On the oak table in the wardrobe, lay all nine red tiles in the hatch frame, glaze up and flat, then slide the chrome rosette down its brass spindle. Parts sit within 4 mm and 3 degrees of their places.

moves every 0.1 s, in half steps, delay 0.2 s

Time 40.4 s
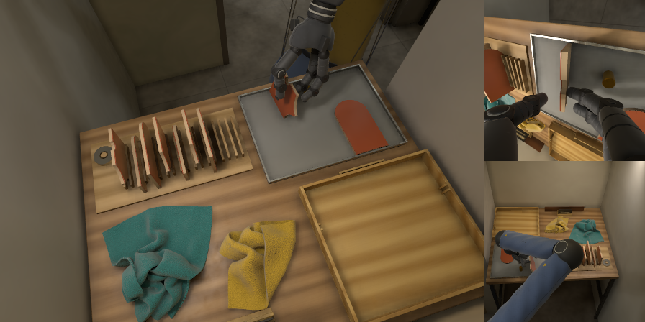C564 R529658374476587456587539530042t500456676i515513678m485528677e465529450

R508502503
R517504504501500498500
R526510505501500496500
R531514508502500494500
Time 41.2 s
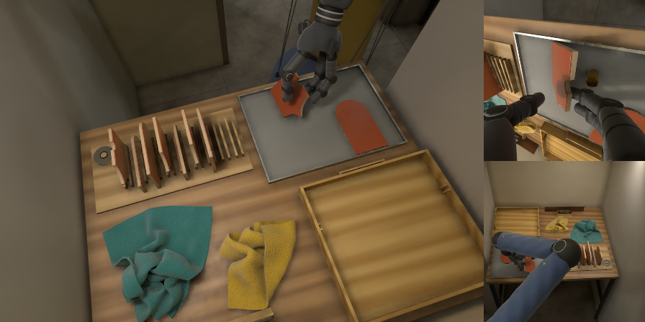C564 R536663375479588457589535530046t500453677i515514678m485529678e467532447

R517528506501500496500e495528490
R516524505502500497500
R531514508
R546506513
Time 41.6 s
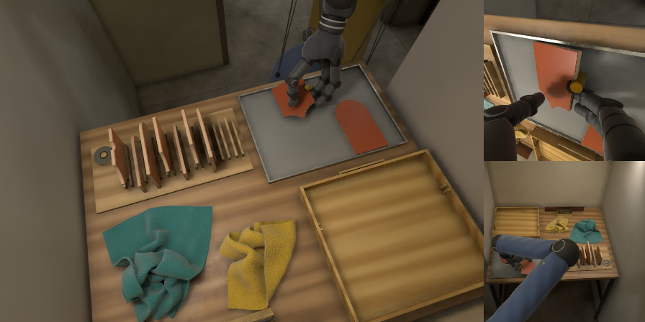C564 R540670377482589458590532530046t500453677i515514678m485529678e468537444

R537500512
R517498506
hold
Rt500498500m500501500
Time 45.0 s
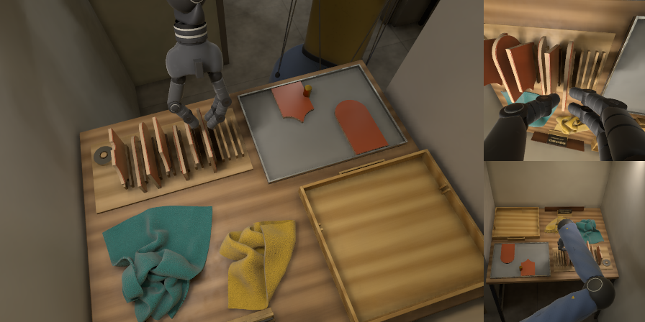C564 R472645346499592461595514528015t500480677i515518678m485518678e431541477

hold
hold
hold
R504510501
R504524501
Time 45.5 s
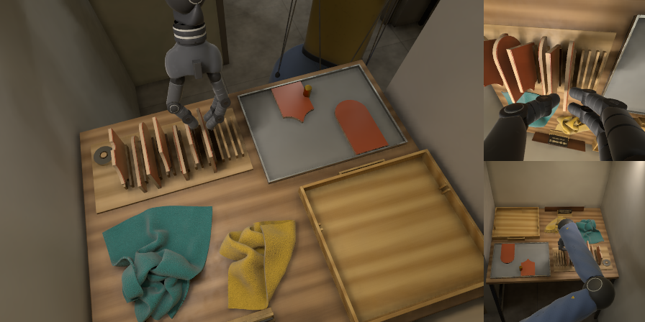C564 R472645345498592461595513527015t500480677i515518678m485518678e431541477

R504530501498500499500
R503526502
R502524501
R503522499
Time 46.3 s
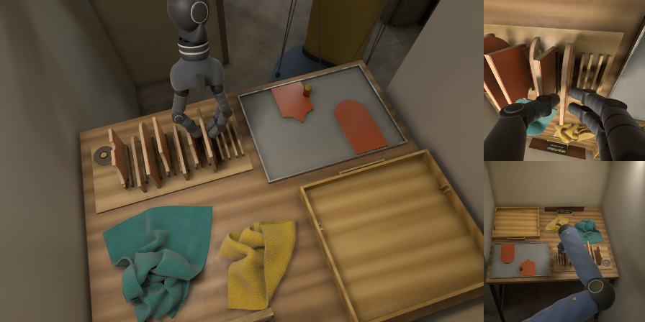C564 R473655345499592460595513527015t500480677i515518678m485518678e430547475

R502498501
hold
Rt500504500i500496500m500497500
Rt500505500m500496500
Rt500505500i500495500
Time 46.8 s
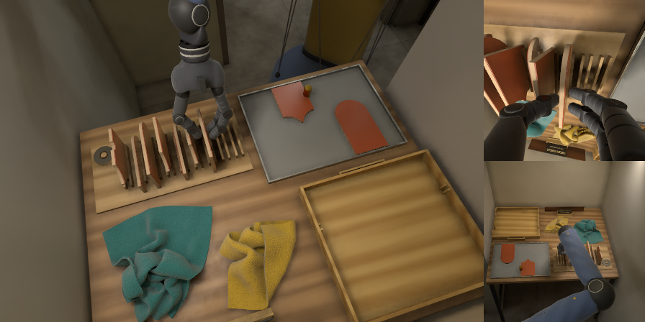C564 R473656345499592460595513527015t500481677i515518678m485518678e430547475

Rt500505500i500495500m500496500
Rt500499500i500501500m500496501
Rm500499500
Rt500508496i500494497m500496498
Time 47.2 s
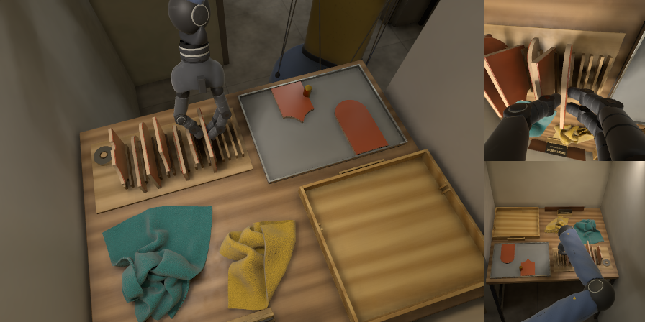C564 R473656345499592460595513527007t500485677i515514679m485514678e430547475

Rt500517493i500488496m500492496
Rt500521490i500484494m500487494
Rt500519491
hold
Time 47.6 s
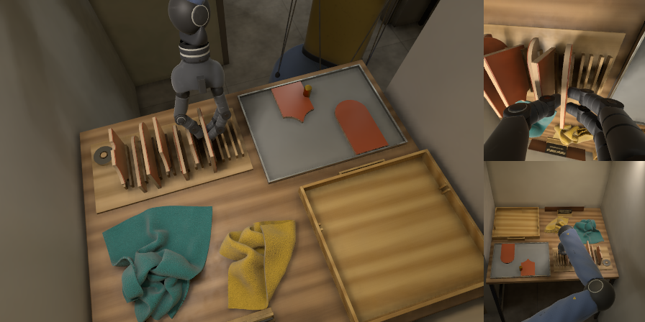C564 R473656345499592460595513527004t500486676i515513678m485513678e430547475

hold
R502492501t500518492
R502478501
R504458501
R512436500501500498500
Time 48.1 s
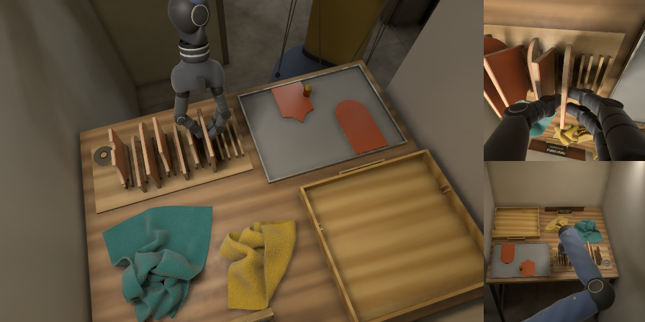C564 R472656345499592460595513527004t500487676i515513678m485513678e430547475

R525424502502500497500
R556442506503500492500e515476495
R587472509504498486500e515494484
R602490509505498484500e513510477
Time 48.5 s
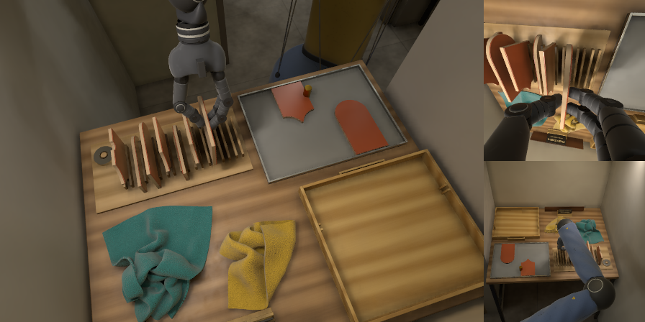C564 R476643346501592461596510527004t500487676i515513678m485513678e431542477

R603498510506500483500e509518475
R603502510505500482500e510520473
R605504511505500482500
R605502511505500482500
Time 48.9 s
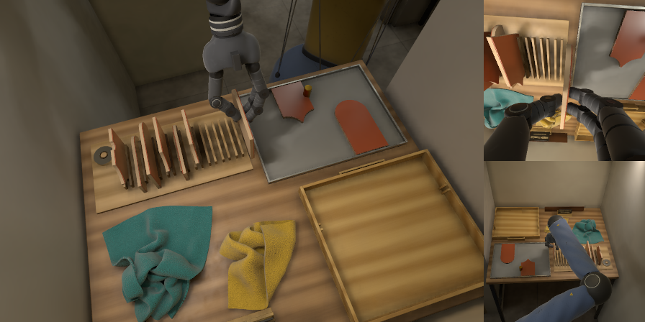C564 R498642348512593464596498528004t500487676i515513678m485513678e434541473

R603500510505500482500i500484493m500486494
R603502510505498482500e511528472
R603502510505498482500e514528471
R601504511505500482500e511534472
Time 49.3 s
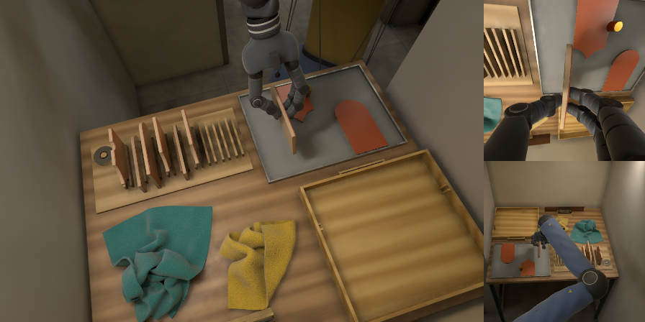C564 R521643350524591468595484527003t500487676i515513678m485513678e437546467

R596506510505500482500e511536472
R583516509504500486500
R567528508503500488500
R549532506502498489500
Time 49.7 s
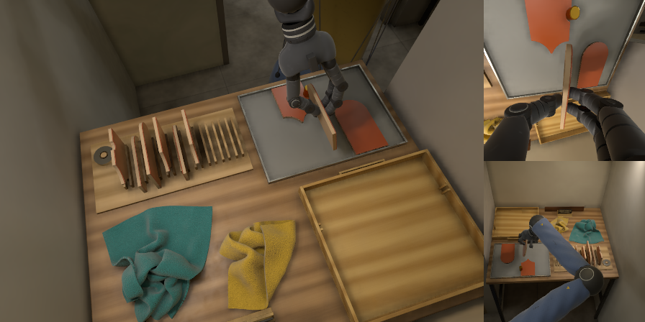C564 R542645352536589471592471527003t500487676i515513678m485513678e440551460

R530532505
R519522503501500496500
R515512503
R506504502
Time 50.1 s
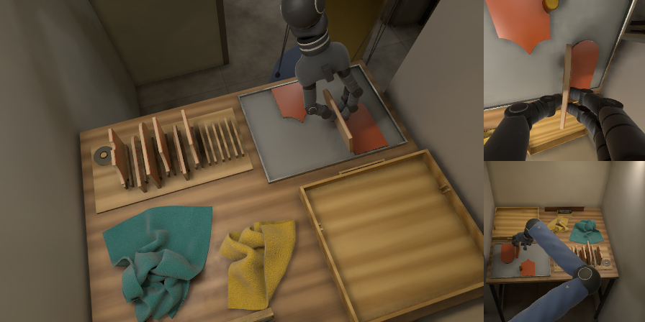C564 R552653353541587473590466527003t500487676i515513678m485513678e442559455

hold
R502496501
hold
hold
R503506502501498498500
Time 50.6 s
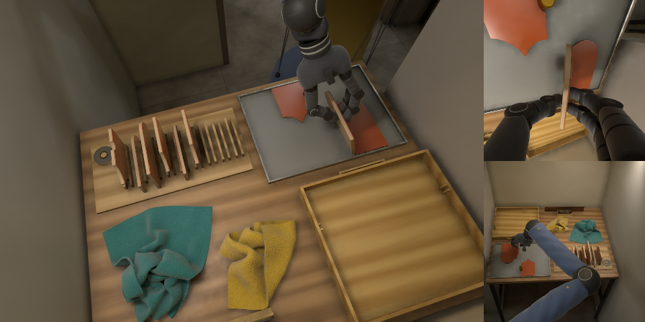C564 R553654353542587473590465527003t500487676i515513678m485513678e442561455

R503514502499496497500
R502516501
R502512501t500516493m500485493
R503506499
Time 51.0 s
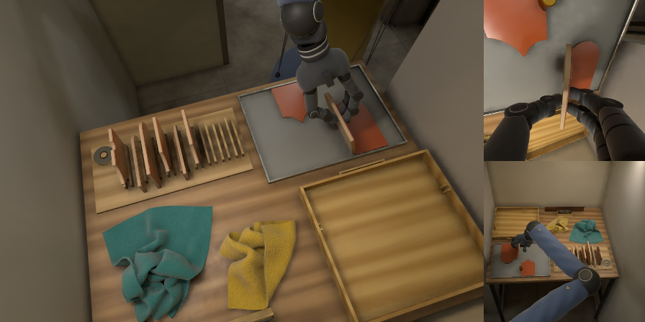C564 R553656354543586474589464528003t500487676i515513678m485513678e441563455

hold
R503498499
R503500499
hold
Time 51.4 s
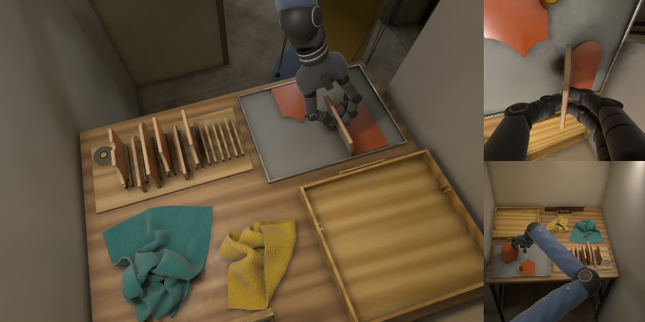C564 R553658353543586474589464528003t500487676i515513678m485513678e441565454

R502498501
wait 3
Rt500501500i500506499m500506499
Rt500501500i500508501m500507500
Rt500501500i500508500m500506499
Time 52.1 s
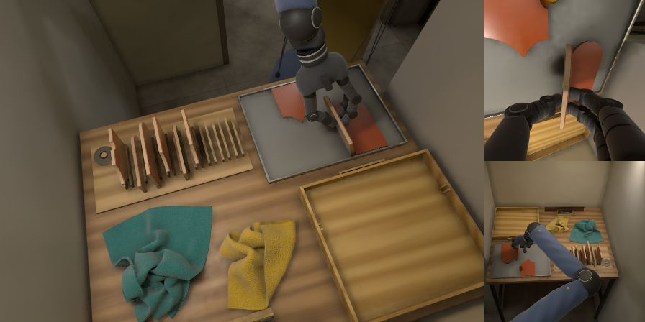C564 R553659353543586474589464528003t500487676i515513678m485513678e441565454

Rt500500499i500510501m500508500
Rt500499500i500510501m500510501
R503500499i500511501m500511502
Ri500511501m500512502
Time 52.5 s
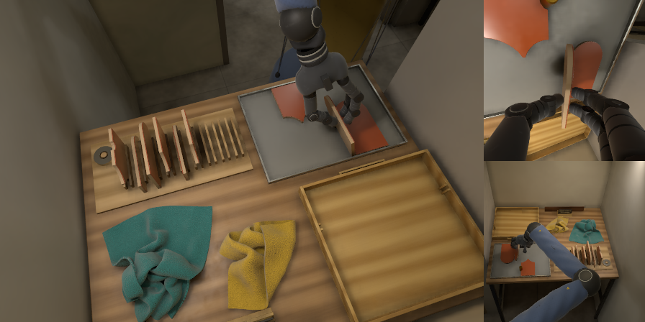C564 R553658353543586474589464528012t500487676i515522678m485521677e441565454

Rt500501500i500511501m500511501
R503498502i500511500m500510500
Ri500510500m500510500
Ri500510499m500510499
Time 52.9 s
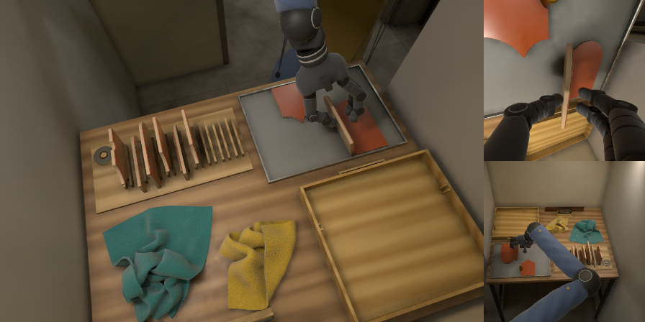C564 R553659353543586474589464528026t500487676i515536680m485535679e441565454

Ri500510499m500510499
R500498500501500498500i500508499m500510499
R494500498502500494500m500508499
R486506496505500489500e479522515
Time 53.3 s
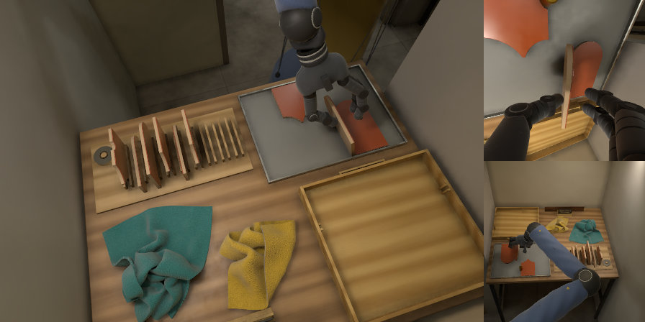C564 R553659353543586474589464528038t500487676i515548679m485547678e441565454

R476512494504500486500
R469518492504500486500
R469522492504500486500
R472526491505500484500
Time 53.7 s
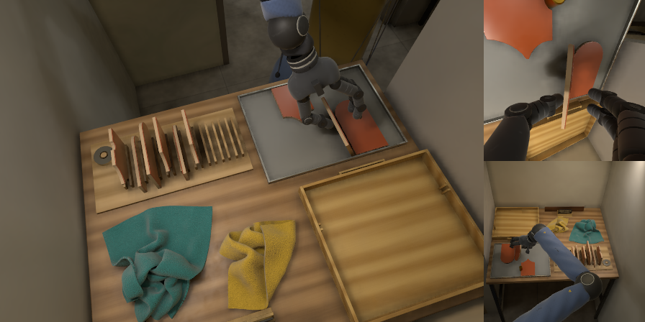C564 R550660352549583476586457527044t500487676i515553678m485554678e438569457

R474530492504500483500
R477532495503500485500
R482528495504500486500
R488522497504500486500
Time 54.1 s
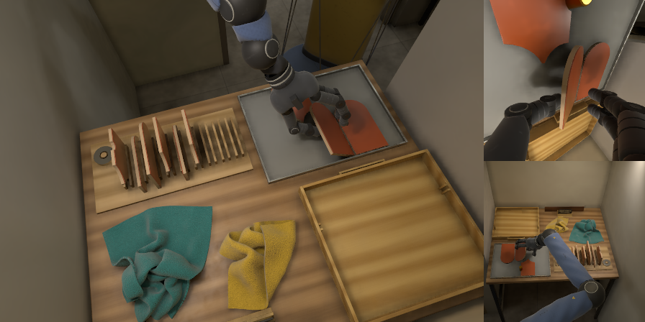C564 R543666350559578479580446526044t500487676i515553678m485554678e433579460

R477514492
R466508490
R474500492
hold
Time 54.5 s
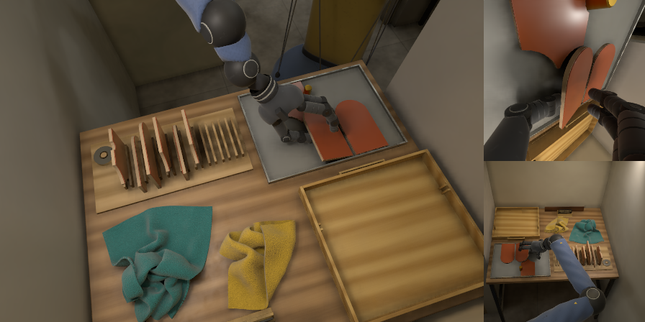C564 R539672349566573481575439524044t500487676i515553678m485554678e430587463

R506498502
R517498504
R518498505i500501500e503500495
R516498505e505498496
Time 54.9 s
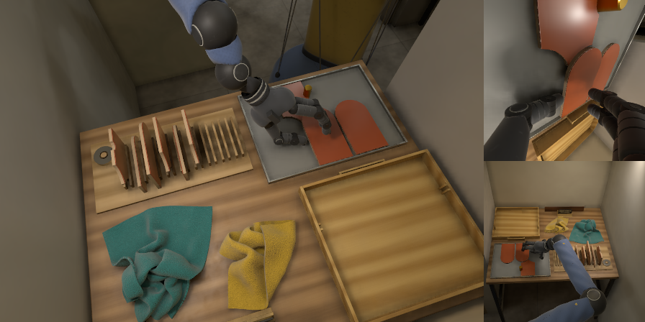C564 R535672348566573481575439524044t500488676i515553678m485554678e430587463

R514498504
R514498504
hold
hold
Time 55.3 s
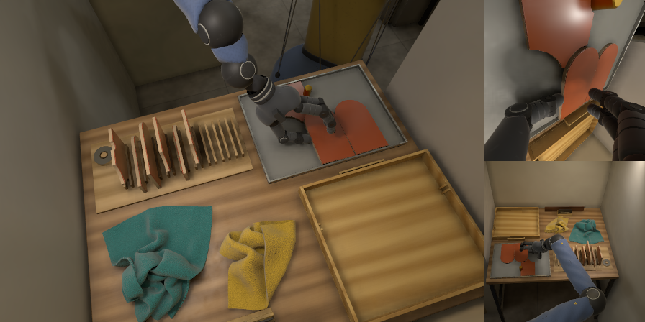C564 R538672349566573481575439524044t500488676i515553678m485554678e430586463

hold
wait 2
R502476501501502503500t500491501i500492500m500491501
R502452504500504507500i500488500m500487501
R508434513497506515500i500488499m500488500
